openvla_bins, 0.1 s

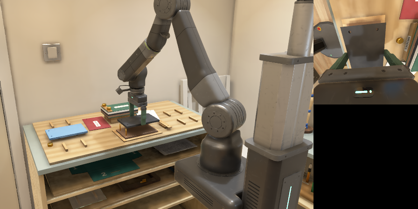R -92 65 1309, -1 95 31, -51 -27 82, 109. Base. Camera 550, 1 -95 -31

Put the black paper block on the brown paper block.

126 129 127 128 128 128 232 128 128 128
